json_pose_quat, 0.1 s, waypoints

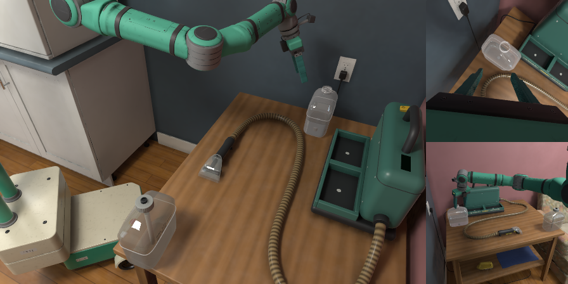R 835 -157 946, 36 -18 -92, -31 -95 6, 82. Camera 136 -1090 1535, 25 72 -65, 95 -32 1
{"arm": {"position": [0.835, -0.157, 0.946], "rotation": [0.063, 0.968, -0.149, 0.194], "gripper": 0.082}}

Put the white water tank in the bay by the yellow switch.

{"arm": {"position": [0.854, -0.163, 0.946], "rotation": [0.079, 0.944, -0.196, 0.254]}}
